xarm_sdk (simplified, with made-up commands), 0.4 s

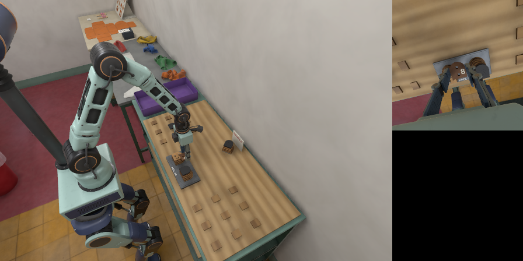R 432 19 115, 0 0 -100, -1 -100 0, 44. Base. Camera 216 -612 995, 28 62 -73, 90 -44 -3
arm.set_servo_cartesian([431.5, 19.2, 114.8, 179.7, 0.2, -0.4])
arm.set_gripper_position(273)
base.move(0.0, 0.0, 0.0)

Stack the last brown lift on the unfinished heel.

arm.set_servo_cartesian([414.5, 58.9, 115.0, 179.7, 0.2, -0.4])
arm.set_gripper_position(212)
